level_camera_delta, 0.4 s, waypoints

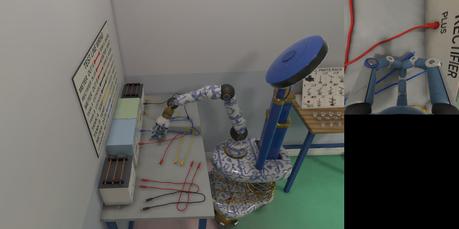R -139 1100 1154, -46 86 -23, -77 -26 59, 1, tips 0 -7 133, 7 4 130, -8 7 133. Base. Camera 1134, -2 63 78, 100 3 0

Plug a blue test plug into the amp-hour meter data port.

R500498500500500500499t500507495i495497496m508493493 B500500500
